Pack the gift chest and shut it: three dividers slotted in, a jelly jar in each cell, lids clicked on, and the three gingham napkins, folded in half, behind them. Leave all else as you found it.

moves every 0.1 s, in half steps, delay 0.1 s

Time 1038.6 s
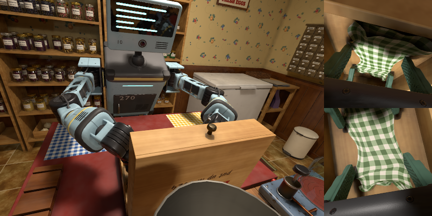C527 R507617342552584518533500406082e420579380 L526617349449584482533499406085e573574434

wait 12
L504518501
R496518496502500504495 L504518501503500497495
R497514497 L504514501
R499512499 L503512500
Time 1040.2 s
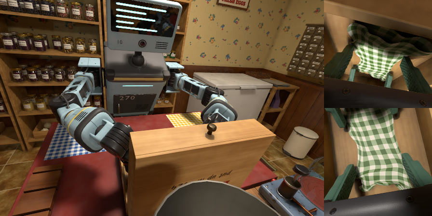C527 R507617342552584518534500406077e420579380 L526617350449584482533500406080e574574435

L501512499
R500510500 L499510499
hold
R503510500
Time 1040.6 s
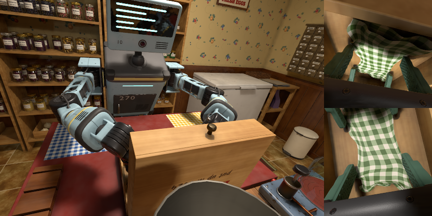C527 R507617342551584518533500406077e420579380 L526617349449584482533500406080e573574434

hold
R500508500
hold
hold
L499508499
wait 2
R500506500 L500506500
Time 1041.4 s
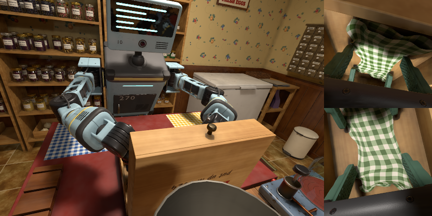C527 R507617342551584518533500406077e420579380 L526617349450585482533500406080e573574434

R500504500 L500504500
R500502500 L499500499
R500498500 L499498499
R500496500 L500496500
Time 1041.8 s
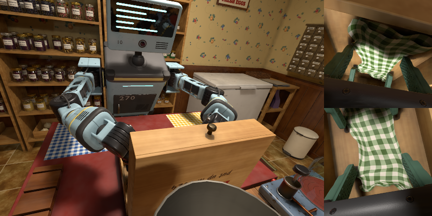C527 R507617342550584518533500406077e420578380 L526616349450585482533500406080e573574434

R500494500 L500492500
R500488500 L500488500
R500484500 L499484501
R500484500 L500482500
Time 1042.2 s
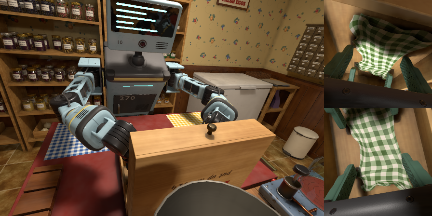C527 R507615341550584518533501406077e421578380 L526614349450585483533500406080e573573434

R499484501 L500484500
L500490500
R500496500
hold
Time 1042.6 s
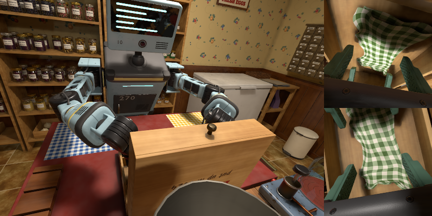C527 R507612342550585518533501406077e421576380 L526611349450585483533500406080e573571434

hold
hold
R476498491495500509500 L523500508504502490500
R453496483492502517500 L547498517506502481500
R443494480491502522500 L555496521508500480500
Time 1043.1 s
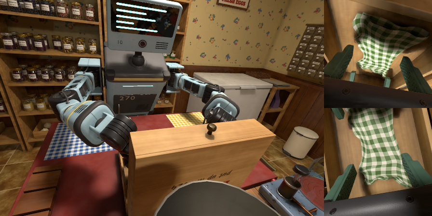C527 R504612340546587516533500406077e420575380 L530611350454587484532500405080e573570434

R448494482492500520500 L552498521508500480500
R468496487496500513500 L533500511505500486500
L511500502
hold
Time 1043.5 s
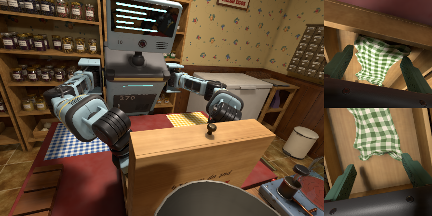C527 R495611337536592512532500405077e417571379 L539611354465593488533500405080e575566436

hold
R503502500499502501488 L499502499500500500497
R506502500499506501500 L498504496
R508504500500510500500 L497508492
R510506498500514500500 L497510492499500501500
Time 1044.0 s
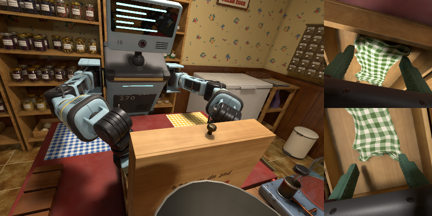C527 R495611337536593511530500405065e417571379 L538611353465593488532500405077e574567435

R510508498500518500500 L498512493
R513508498500520500500 L498512496
R511512497500516500500 L497514497
R507516498500512500500 L499514499
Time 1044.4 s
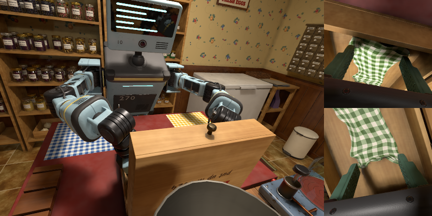C527 R498613337537593506518500402065e417571379 L538614352464593488532500405077e573568434

R503518500 L501512499
R501518499500502500500 L500508500
hold
R500504500
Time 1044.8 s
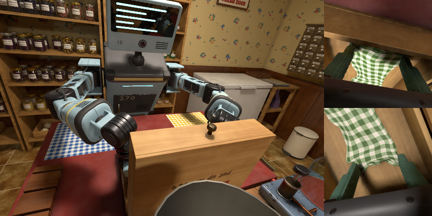C527 R499616336537593504512500401065e417573379 L538616352464593488532500405077e573569434

hold
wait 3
R500506500 L500506500
R500512500 L500512500
R500512500 L500512500
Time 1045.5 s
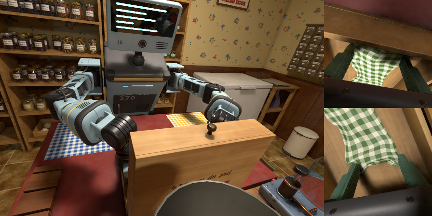C527 R499617336537593504512500401065e417574379 L538617352464593488532500405077e573570434

R500514500 L500514500
R500516500 L500518500
R500520500 L500520500
L501522499
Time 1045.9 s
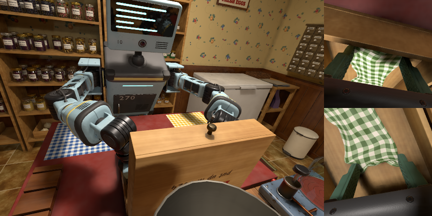C527 R499618337538592504512499401065e417574379 L538617352464592487533500405077e573570434

R500522500
hold
hold
L501524499
R501524499
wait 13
R501524499500500503507 L501524499501500499504
L501526499
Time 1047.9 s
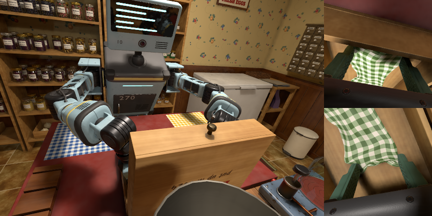C527 R499618337538592504512499401065e417574379 L538617352464592487532500405077e573570434

R499526499
R499526499500498503500
L501528501
R499526499500498503500
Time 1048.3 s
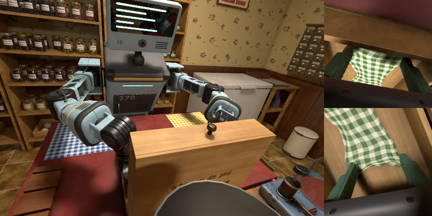C527 R499618337538592504513500401071e417574379 L538617352463592487533500405080e573570434

R496526499
R496526499500496503500
hold
R496528499 L504528501503500497500
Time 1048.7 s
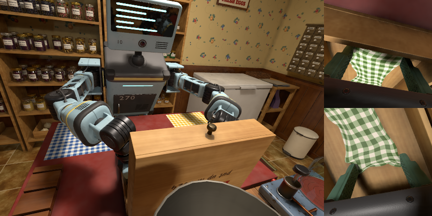C527 R499618337538592505514500401071e417575379 L538617352463592487532500405080e573570434

R494528497502498504500
R494528497502496504500
L504528501
R494528497
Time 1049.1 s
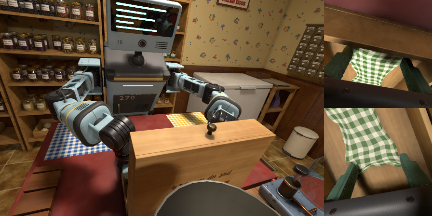C527 R498618337538592506516500401072e417575379 L538617352463592487533500405080e573570434

R494528497502498504500
hold
R493528499502498504500 L506528503
R491528498
R493528496502498504500 L506530503
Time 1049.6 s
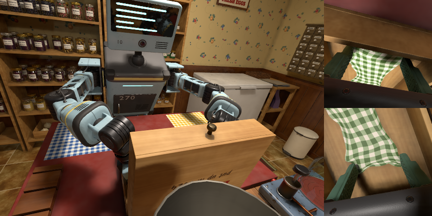C527 R498618337539592506517500401072e417575379 L538617352463592487532500405080e573570434

R494528497
hold
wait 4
R494528497500500506508 L504528501503500497505
hold
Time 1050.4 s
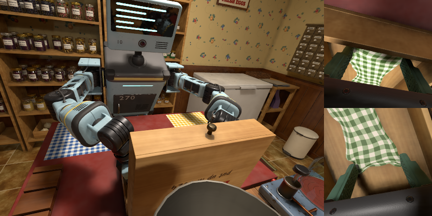C527 R498618337539592507518500402072e416575379 L538617352463592487533500405081e574570435

R496528496502498504500
R496528496502498504500 L506530500
hold
R496528496
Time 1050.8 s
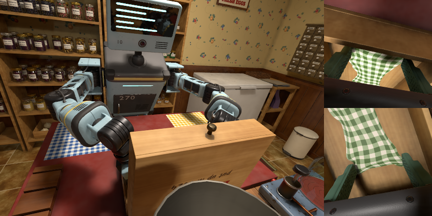C527 R497618337538592507518500402078e416575379 L538617352463592487533500405084e574570435

R494528497502498504500 L504528501
hold
L507530501
hold
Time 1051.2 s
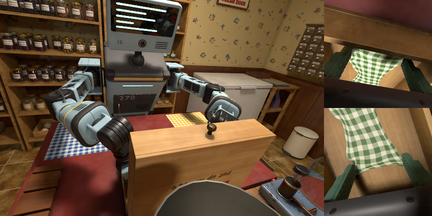C527 R497618337538592507519500402079e416575379 L538617352463592487533500405084e574570435

R494528497502498504500 L507528501
R493528496
hold
R493530496 L507530501
hold
R493530496500498506500
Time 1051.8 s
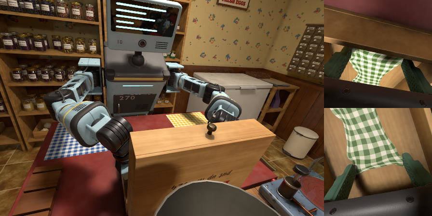C527 R497618337539592508520500402079e416575379 L538617352463592487533500405084e574570435

L509528502
R493528496
L507530501
R493528496502498504500 L507530501
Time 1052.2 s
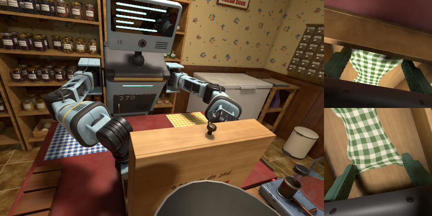C527 R497618337538592508521500402079e416575379 L538617353463592487533500405084e574570435

R493530496
L509528502
R493530496
R493528496500498506500 L507530501
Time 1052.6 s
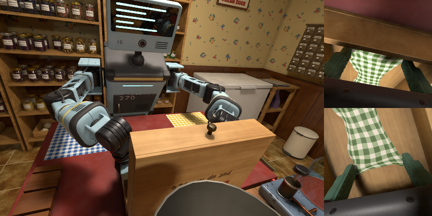C527 R497618337539592509522500402079e416575379 L538617353463592487533500405085e575570435

R491530498 L507530501
hold
R493528496
R493528496500498506500 L509528502
R493530496
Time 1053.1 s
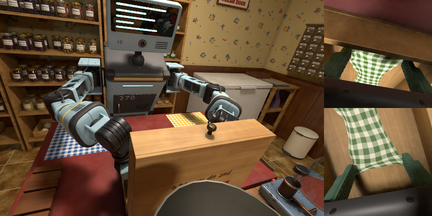C527 R496618337538592509523500403079e416575379 L538617353463592487533500405085e575570435

hold
R491528495 L507530501
R491528495500498506500
R493530496
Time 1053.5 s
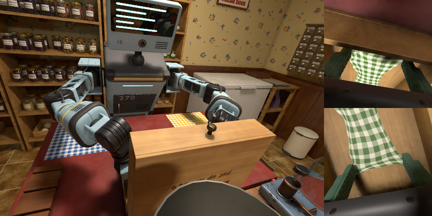C527 R496618337538592509524500403079e416575379 L538617353463592487533500406085e575570436

hold
R493530496502500504500
hold
hold
R493530496500500506508 L507530501504500496505
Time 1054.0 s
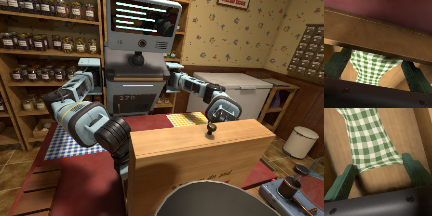C527 R496618337538592509525500403079e416575379 L538617353463592487533500405085e575571436

L509532502
R490532496500498506500
R490532496502496504500 L509534502
R489534498502496504500 L510534504
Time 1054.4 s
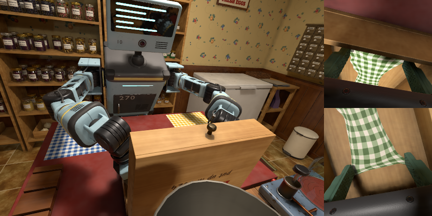C527 R495618337538592510526500403086e415575379 L538617353463592487533500405088e575570436

R487534496500496506500 L510534504
R487534496500496506500 L510534504506500497500
R487534496500496506500 L510534504
R488534495
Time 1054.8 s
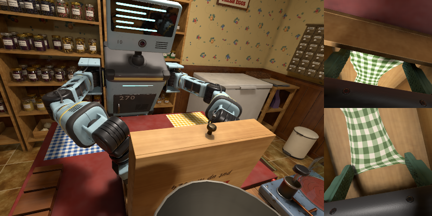C527 R494618338538592511528500404086e415575379 L538617354462592487532500405089e576571436

hold
R491534495
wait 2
R491534495500500506508 L510536504506500497505
R491534495500498506500
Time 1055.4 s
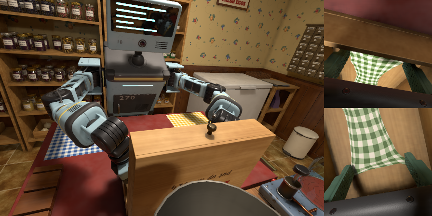C527 R494618338538592511529500404088e414575379 L539617354462592487532500405089e576571436

R490536493
R488536495500498506500 L511538502
R487536496500496506500
R486536495502496507500 L512538505
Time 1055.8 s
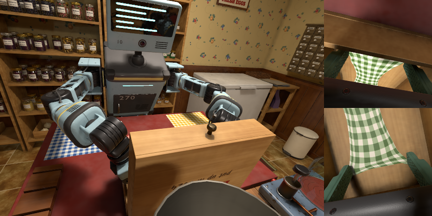C527 R493618338538592512531500405093e414575379 L539617354462592487532500405092e576571436

R486536495502496507500 L513538507
hold
R488538495502498507500
R488538495
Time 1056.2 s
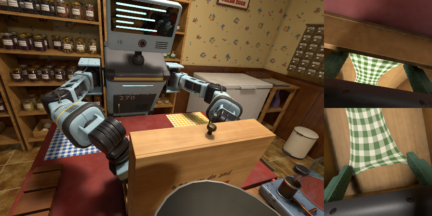C527 R492618338537592513534500406093e414576379 L539617355462591487532500405093e577571437

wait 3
L513538504
R490536493 L513538504505498494500
R487536493500502508500 L513540504507498493500
R486538492499502510500 L516540504507500493500
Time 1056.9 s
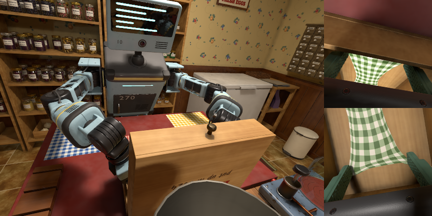C527 R492618338537592513534500406093e414576379 L539617355462592487533500405092e577571437

L516538504507500493500
R487536491499500510500 L519538504507500493500
L519538504507500493500
R487536491499502510500 L517538502507498493500
